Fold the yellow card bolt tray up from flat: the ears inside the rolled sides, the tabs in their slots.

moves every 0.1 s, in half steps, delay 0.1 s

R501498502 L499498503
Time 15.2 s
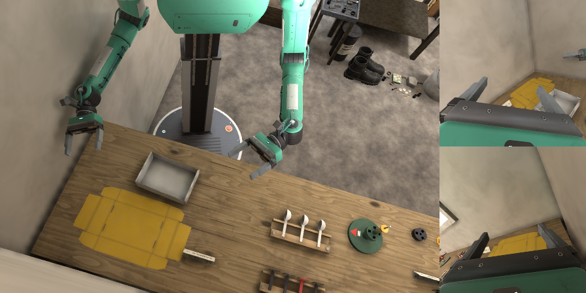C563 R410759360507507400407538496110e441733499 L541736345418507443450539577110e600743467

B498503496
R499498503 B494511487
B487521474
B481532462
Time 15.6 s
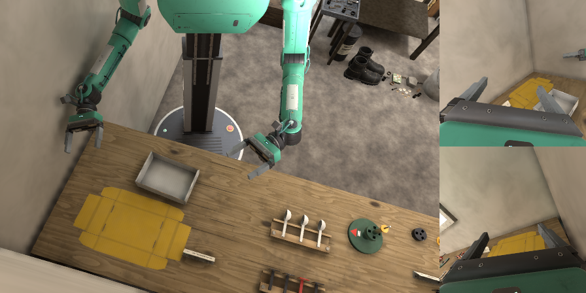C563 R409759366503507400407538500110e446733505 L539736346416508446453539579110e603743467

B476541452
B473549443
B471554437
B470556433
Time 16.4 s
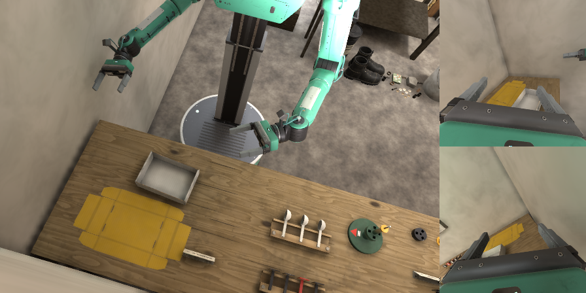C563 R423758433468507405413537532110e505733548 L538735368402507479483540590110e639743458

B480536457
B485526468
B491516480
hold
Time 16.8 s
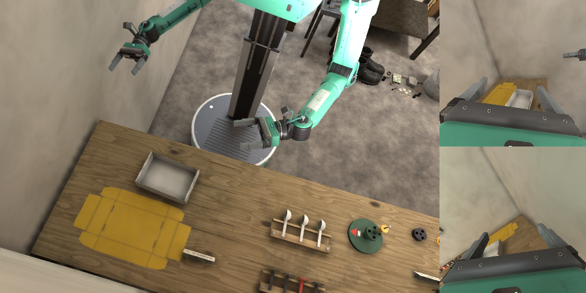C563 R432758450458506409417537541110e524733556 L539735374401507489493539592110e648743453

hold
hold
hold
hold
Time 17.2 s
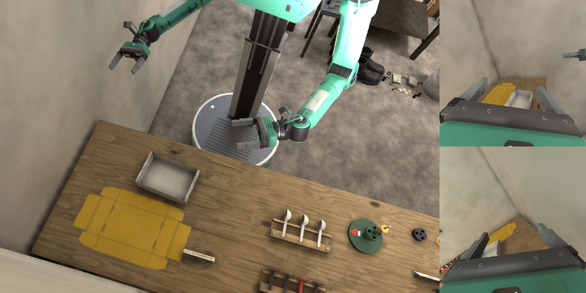C563 R430759449458507409417538541110e524733556 L537736374401507489493539592110e648743453

hold
hold
hold
hold
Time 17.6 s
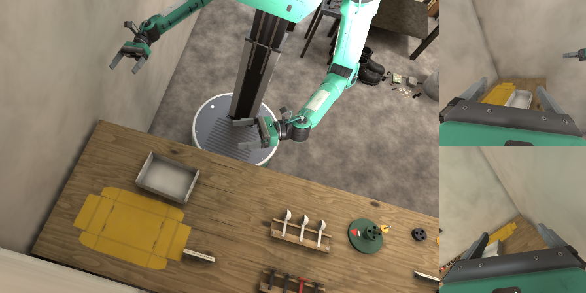C563 R431759450458507409417537541110e524733556 L538736374401507489493539592110e648743453

R538494459502478513460 L479496494504502489485
R575488416503458525460 L461492488506506479500
R583484397505452529460 L453490481508506476500
R577484393507452528460 L451492482507506474500
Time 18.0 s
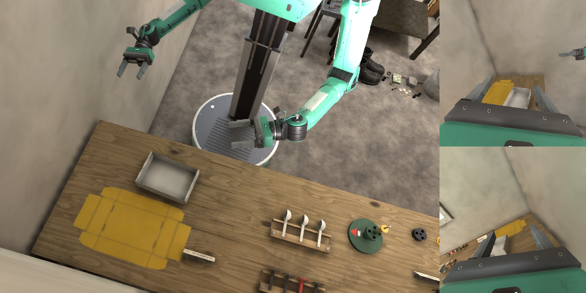C563 R443757435480504402405524521070e517735555 L531735371402519493500536593095e646742442

R568484393508454525460 L452492484507506474500
R558484396507456523460 L453492485507506474500
R545482397508462521470 L453490485507506474500
R533480395511466517500 L452490484507508474500
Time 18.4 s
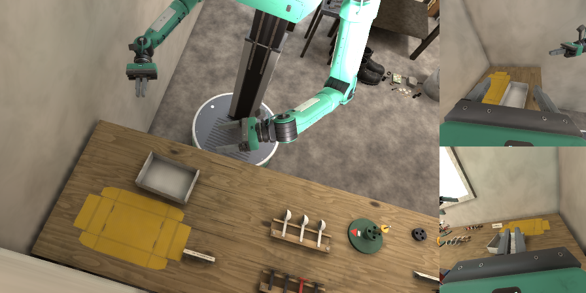C563 R455753412510509401401506491000e495737548 L521733367408538499511530595095e638740426

R514482397513474514500e385502429 L454492483509508473500
R497480399514480511500 L454492483509506473500
R478478397516488510500 L454490484507506474500
R463476393520496510500e401484399 L455490486507506474500e433466441
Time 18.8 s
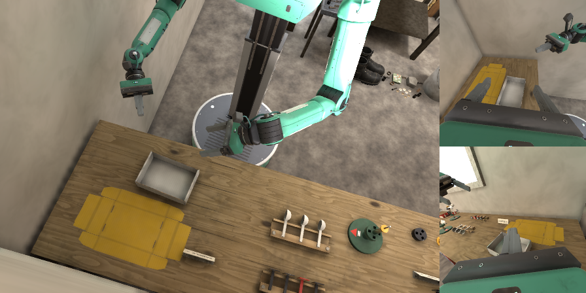C563 R455750390523520405403499476000e472737531 L510732363417555507521520596095e626734411

R455474391526502512500e417482385 L454488484507506474500e428462444
R454474389527504514500e436480373 L453490485507506474500
R453474385528504515500e448476363 L454490483507506474500
R453474385529504515500e460468355 L456492484508506476500
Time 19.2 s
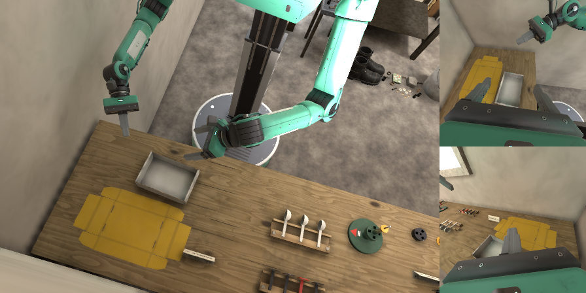C563 R445745365519540410403494477000e458733505 L499731359430570514529510595095e611725400

R451472386529506515500e466458349 L456490484508506476500
R450472384530508516500e473444346 L457490485506506477500
R447472383532510515500e482430342 L474492493504504485500
R446470386532510515500e492414339
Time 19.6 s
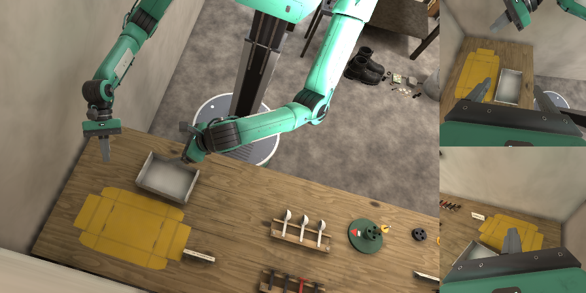C563 R433740339509560421403489480000e452721473 L490729356442579521533500594095e597714392

R450472393530512516500e504400344
R452472397528512515500e515384345
R467480427520508510500
R488490470509504505500
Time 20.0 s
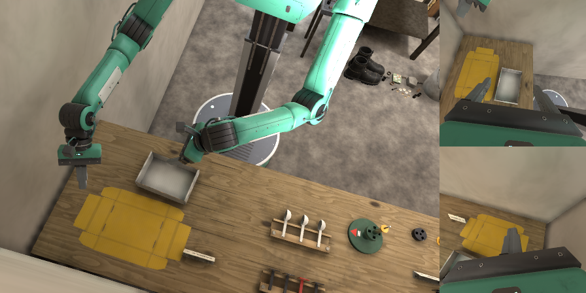C563 R422734318497575434403483485000e453700444 L491729356442579521533500594095e598715392

hold
hold
hold
hold
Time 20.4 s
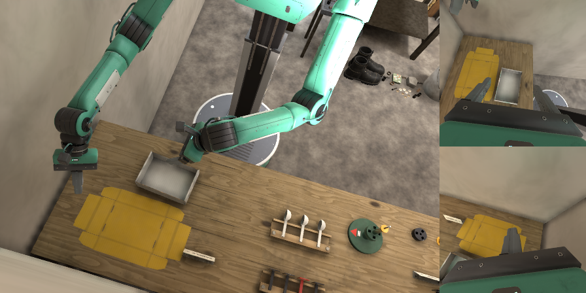C563 R422735318496575434403482486000e454700443 L491729356442579521533500594095e598715392

hold
R509498500 L506498499
hold
R506496504
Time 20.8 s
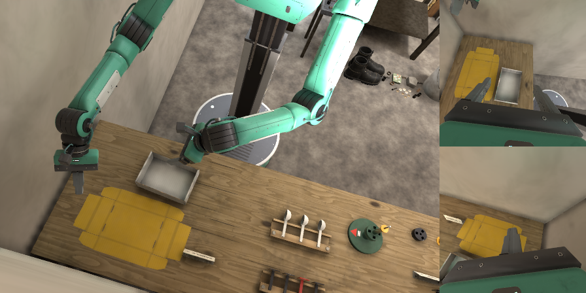C563 R423735318496575434403482485000e454700443 L491729356442579521533500594095e598715392

hold
L503498501
hold
R503500501 L503500501
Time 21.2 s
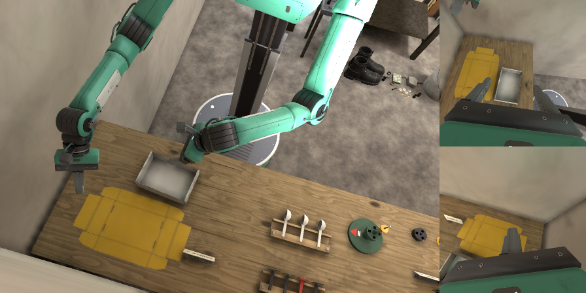C563 R423735318496575434403482485000e454700443 L491729356442579521533500594095e598715392

R504506503e504500489 L504506503e496504497
R504514503e504510489 L504516503e496516497
R504524503e502522490 L503526501e496526497
R503532501e504528489 L503532501e496532497
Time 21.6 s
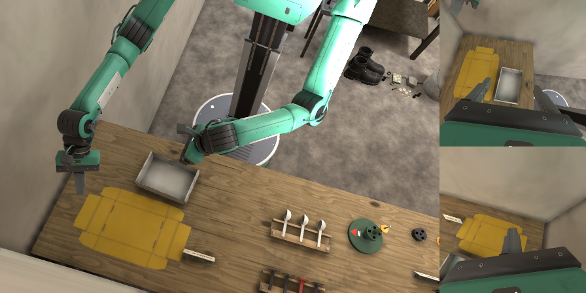C563 R423739318496575434403482485000e454703443 L491733356442579521533500594095e598718392

R504540503e505534491 L503540501e496538497
R504546503e505536491 L503548501e497542499
R504548503e505536491 L504550503e497542499
R502544504e505536491 L504546503e497540499
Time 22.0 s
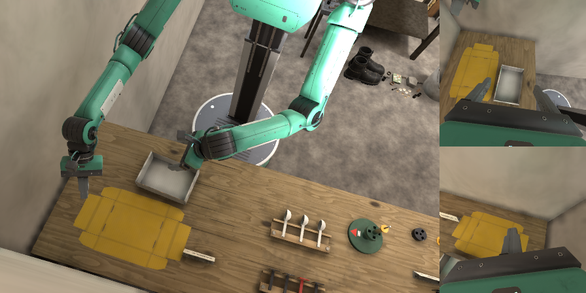C563 R423749318496575434403482485000e454712443 L491743356442579521533500594095e598727392

R504540503e505534491 L503540501e496538500
R504534503e504532489 L503536501e495536498
R504536503e504532489 L502538504e496536497
R504534503e504532489 L502536504e496536497
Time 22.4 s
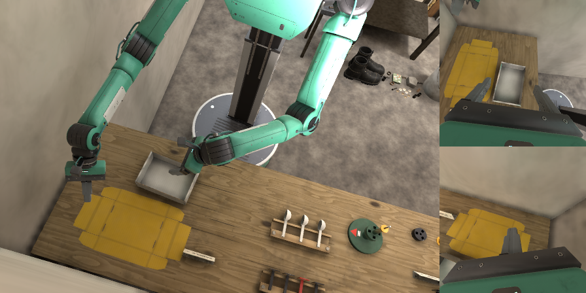C563 R423758318496575434403482485000e454721443 L491752356442579521533500594095e598736392

R504534503e504532489 L503534501e495536498
R503534501e502532490 L503534501e495536498
R503538501e502534490 L503538501e496538497
R502540504e505536491 L503542501e496540497
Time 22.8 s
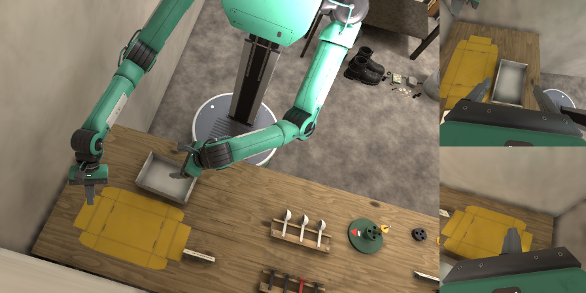C563 R423766318496575434403482485000e454730443 L491761356442579521533500594095e598745392

R502540504e505536491 L503540501e497538499
R504536503e503532492 L504538503e497538499
R504534503e503532492 L504536503e496538497
R504536503e503534492 L503538501e496538497
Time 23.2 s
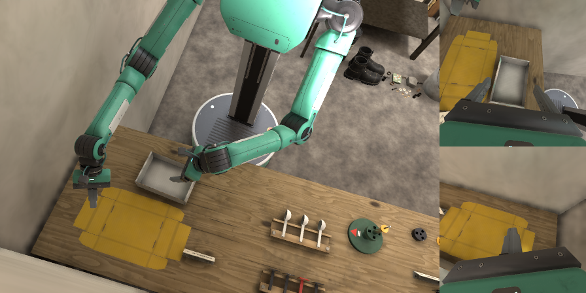C563 R423775318496575434403482485000e454739443 L491770356442579521533500594095e598754392

R504540503e505536491 L501540502e495540498
R501540502e505534491 L501540502e495538498
R503538501e505534491 L503540501e497538499
R504536503e503534492 L503538501e496538497
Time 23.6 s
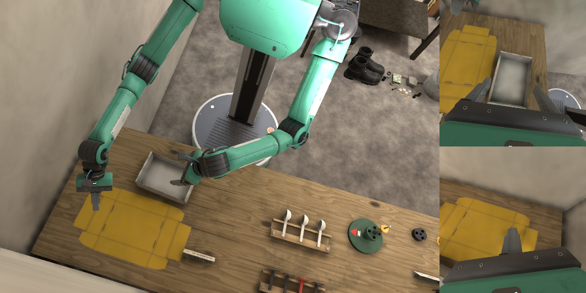C563 R423784318496575434403482485000e454748443 L491779356442579521533500594095e598763392

R504538503e503534492 L504538503e497538499
R502536504e503532492 L504536503e496536497
R503534501e503532492 L503536501e496536497
R503534501e503534492 L501536502e495538498
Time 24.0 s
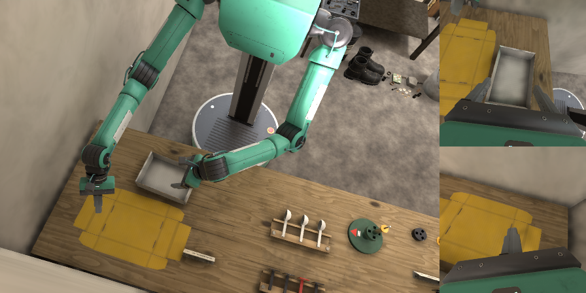C563 R423793318496575434403482485000e454756443 L491787356442579521533500594095e598771392

R502536504e503536492 L501538502e495540498
R502534504e503536492 L503534501e496538497
R503526501e503532492 L503526501e496534495
R503516501e503518492 L503516501e496522497
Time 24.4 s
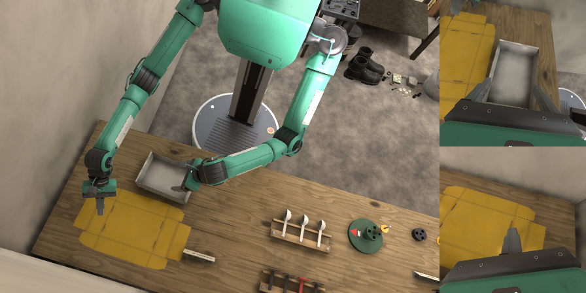C563 R423801318496575434403482485000e454765443 L491795356442579521533500594095e598780392

Re503504492 L503506501e496508497
hold
hold
R504500503
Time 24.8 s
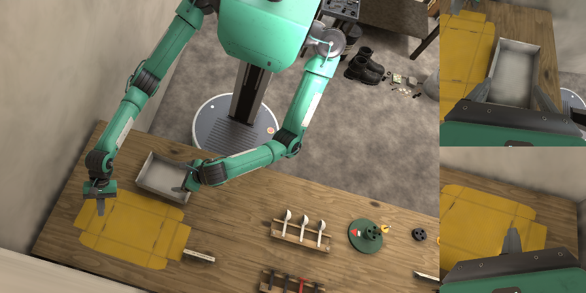C563 R423801318496575434403482485000e454766443 L491796356442579521533500594095e598781392

hold
L501500502500500500460
L509504531500502504460
L519510575501502506460
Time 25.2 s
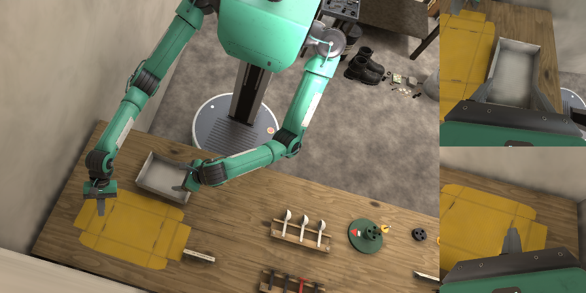C563 R423802318496575434403482485000e454766443 L492796358442578521534500594063e599783393

L520518595502502508477e535554548
L510522584504502507500e521546548
L492538557e502530537
L469554533e485516528
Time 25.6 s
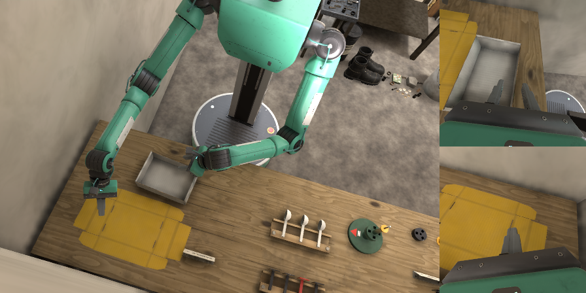C563 R423801318496575434403482485000e454767443 L493802375438575523534500594040e605792402

L461556521
L467546514
L482528509
hold
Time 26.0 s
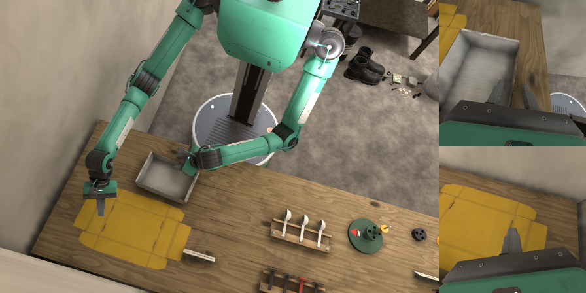C563 R423802318496575434403482485000e454766443 L486812378439576523535500594040e600794405

hold
L504498500498500501460
hold
hold
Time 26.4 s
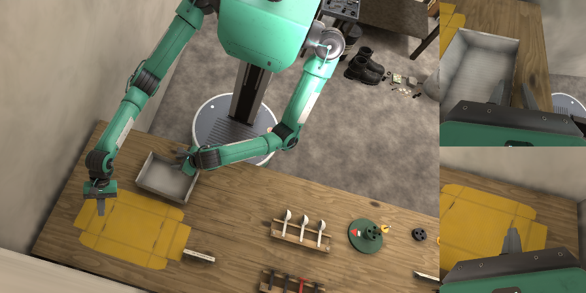C563 R423802318496575434403482485000e454766443 L486812378438575523535501594015e601794406

hold
hold
L503490501
L503480501
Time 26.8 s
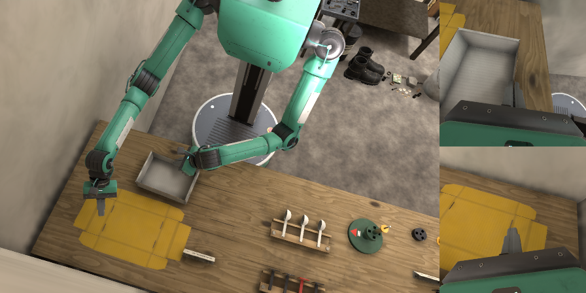C563 R423802318496575434403482485000e454766443 L486812378438576523535500594001e601794405

L500480500
hold
L503496501
hold
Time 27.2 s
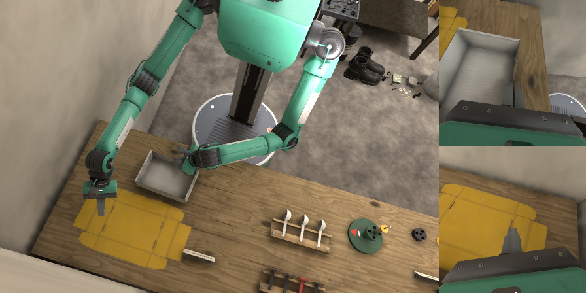C563 R423802318496575434403482485000e454766443 L486809378438576523535500594001e600793405

hold
hold
L501498502
L500498504
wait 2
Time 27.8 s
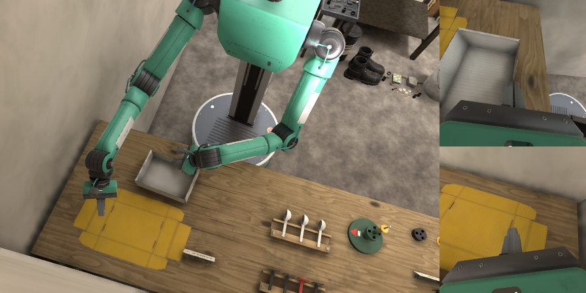C563 R423802318496575434403482485000e454766443 L486809378438576523535500594001e600793405

L505494497
L520484486
L539474470502500499500e517494485
L555480457502498499500
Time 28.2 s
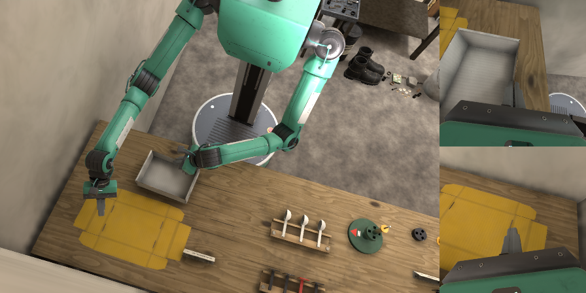C563 R423802318496575434403482485000e454767443 L488808376439576523535500594001e602793403

L566490448
L572498442501498502500
L576498436501496502500e548496483
L581500434500496500500e547494486
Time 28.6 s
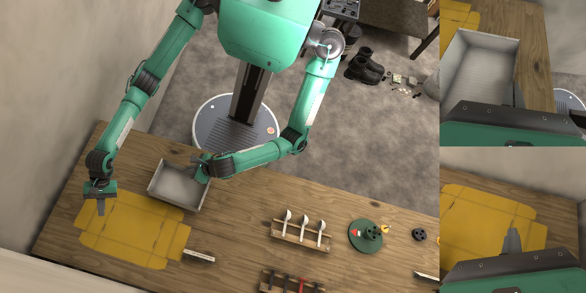C563 R423802318496575434403482485000e454767443 L502806364438575522533499594001e613792399

L584500434500496500500e549492482
L587500433500494500500e551488482
L588500430e548486481
L586500431497496499500e544484481
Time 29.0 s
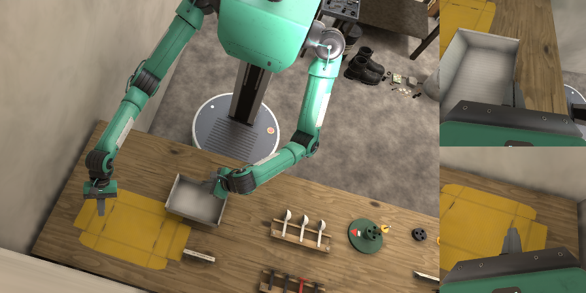C563 R423802318496575434403482485000e454766443 L520806349437575520530499595001e624790396

L581500434499496498500e539484481
L578498437500496500500e535482481
L576498441500496500500e531482482
L569500446e526480485
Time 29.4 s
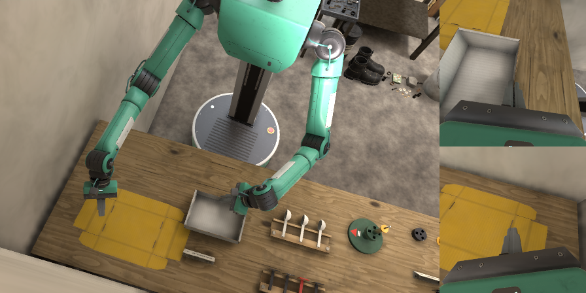C563 R423802318496575434403482485000e454767443 L538806335437575518527499596001e633787393

L561504452
L547516464498498501500
L535526472
L520522486
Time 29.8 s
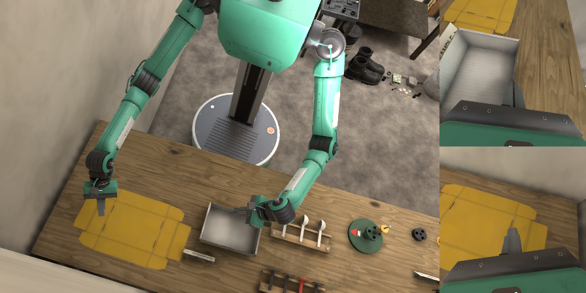C563 R423802318496575434403482485000e454766443 L550809325436575517526500597001e638784391

L507514496
L501506502499500498500
hold
hold
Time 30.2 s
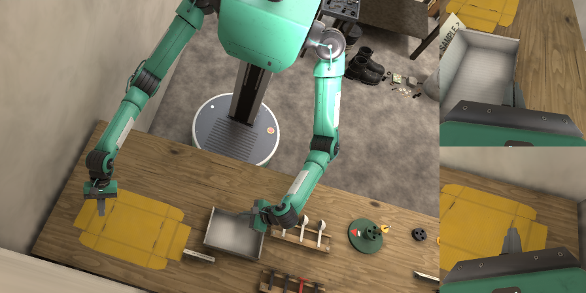C563 R423802318496575434403482485000e454766443 L551812324437576517526500597001e638784391

L499498503
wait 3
L499496503
hold
L499498503
hold
hold
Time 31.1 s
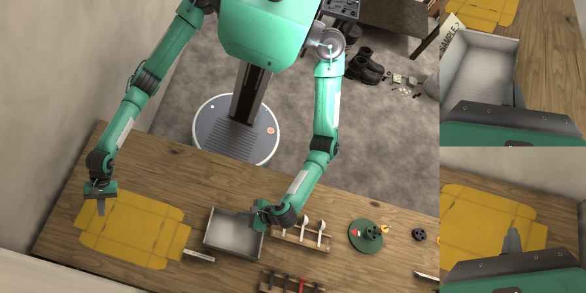C563 R423802318496575434403482485000e454766443 L551812324437576517526500597001e638784391

L501498502500500500529
hold
hold
hold
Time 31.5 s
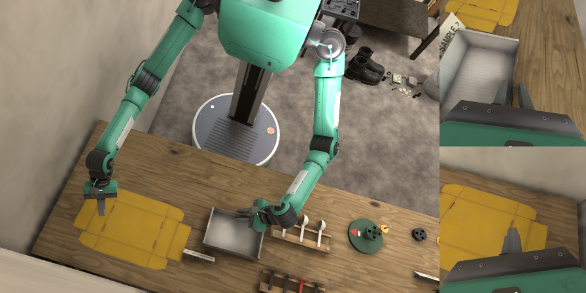C563 R423802318496575434403482485000e454766443 L551812324437576517526500597030e638784391

L501480502
L505448502
L495430504e492486484
L473434509
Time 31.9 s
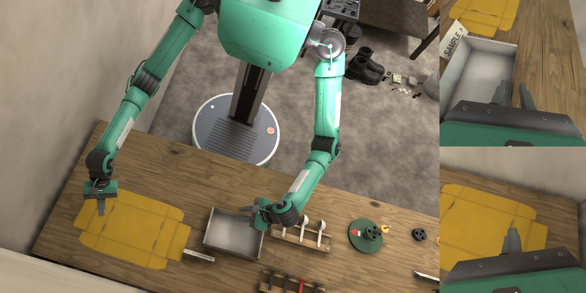C563 R423802318496575434403482485000e454766443 L551803324437576517525500597030e638782389

L450456511500498500470
L438480506498494501500
L431496496498488501500
L427500482496480500500
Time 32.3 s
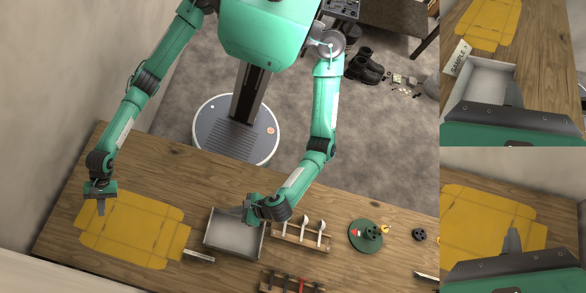C563 R423802318496575434403482485000e454767443 L538798325436576513521501598000e630781387

L422498473493474499500e437496495
L417500467490470498500e431494496
L414500466490470498500e428490495
L414500464491470500500e427486496
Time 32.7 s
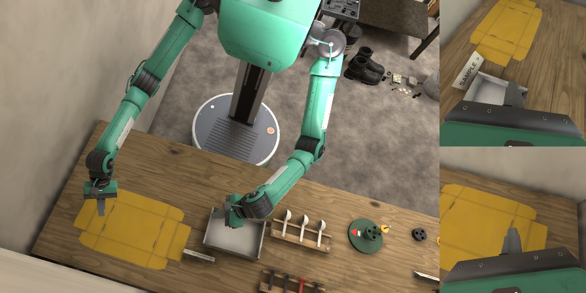C563 R423802318496575434403482485000e454767443 L520799318436577496501506600000e617780386

L415502468491470500500e426484499
L417504472490472498500
L416510474490474498500
L416514474493472499500
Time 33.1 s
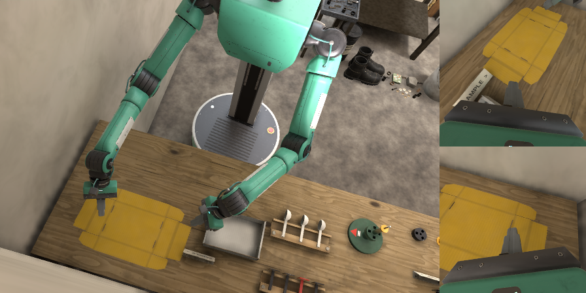C563 R423802318496575434403482485000e454767443 L502800311440577479481512597000e602776386

L413518473493472499500
L413520473491472500500e416448497
L435518481493478499500e437448491
L471506490496488500500e468468493
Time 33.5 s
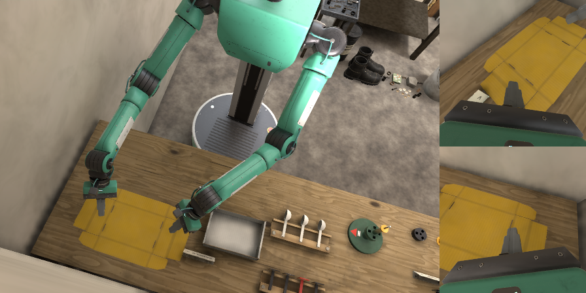C563 R423802318496575434403482485000e454767443 L484805305446576464463517591000e586767385

hold
hold
hold
hold
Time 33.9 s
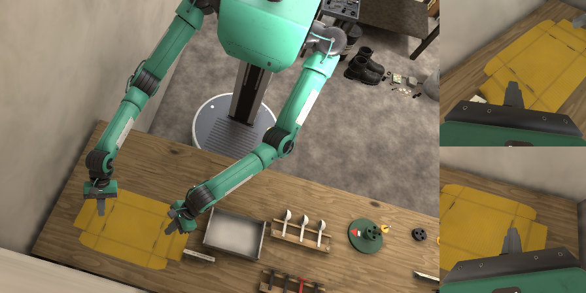C563 R423802318496575434403482485000e454767443 L484805304446576462462518591000e585766385

hold
L504500500
hold
hold
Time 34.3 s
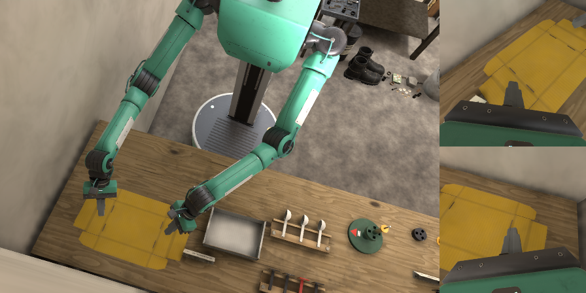C563 R423802318496575434403482485000e454767443 L484805304446576463462518591000e585766385

L504496503
hold
R502500504 L504500503
R495520512 L503518501
R486542518501500502500 L503538501
